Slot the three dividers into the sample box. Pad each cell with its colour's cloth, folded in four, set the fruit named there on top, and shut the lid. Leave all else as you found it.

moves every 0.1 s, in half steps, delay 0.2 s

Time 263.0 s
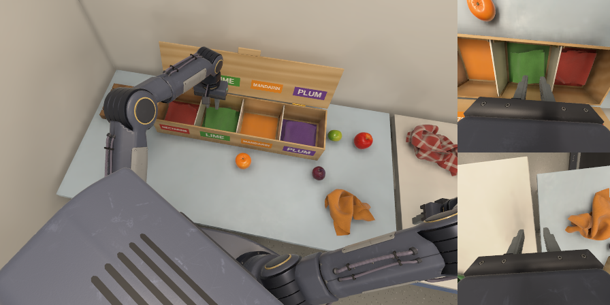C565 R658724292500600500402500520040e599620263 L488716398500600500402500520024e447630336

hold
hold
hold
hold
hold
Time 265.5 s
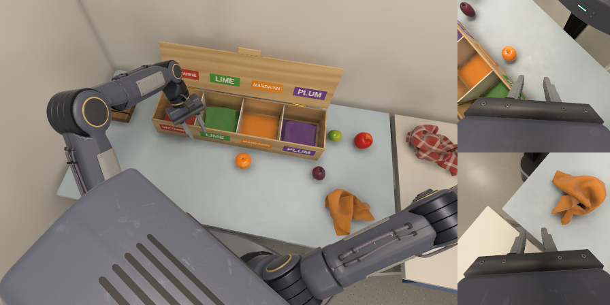C565 R647730294463591481448496585032e606637278 L475707361538583459418510444040e424618324

R483506504490528510500 L486494461480480475500
R483506504488528511500 L487494463480480475500
R485506503488530511500 L487494463482480476500
R485506503490528510500 L488494465482480476500
R483506504490528510500 L486494466480480475500
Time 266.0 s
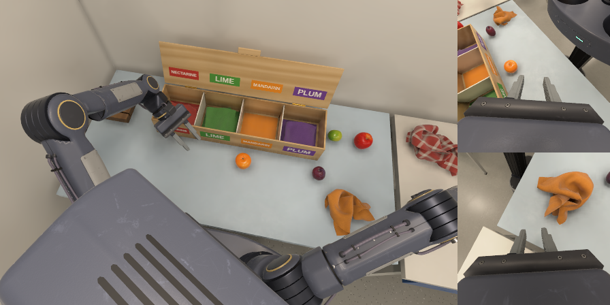C565 R643732296450585483472502596032e609644280 L472706352562564456433515427040e413618321

R483504504488528511500 L485494467480482475500
R483506504488528511500 L486494468482482476500
R486506505490528510500 L486494468480480477500
R485506506490530510500 L486496468479480476500
R485504506488528511500 L487496470482480476500
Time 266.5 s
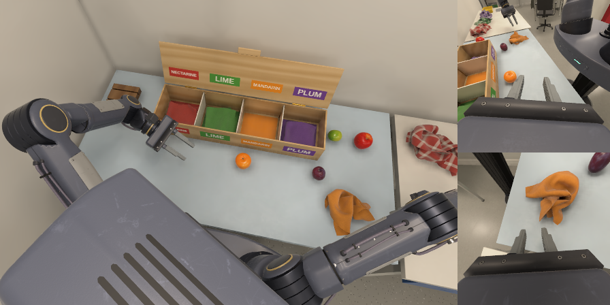C565 R639735297438578489497512599032e611650280 L469705343582541460451514414040e403621318

R485506506488528511500 L486496473482480476500
R486506505490528510500 L485496474482482476500
R488504503491526508500 L486496476483482478500
R488504503491522508500 L487498477485484481500
R488504503493520507500 L489498481486486483500
